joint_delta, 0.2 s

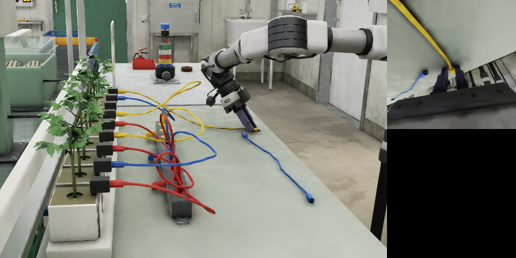R joints 2 97 110 90 59 96 -42, 546 -295 16, -41 40 -82, -70 -71 0, 18. Torso joints 666. Base. Camera 1233 958 432, -35 -89 -29, -93 36 2

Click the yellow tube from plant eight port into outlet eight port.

R500499501500501499500482 B500500500
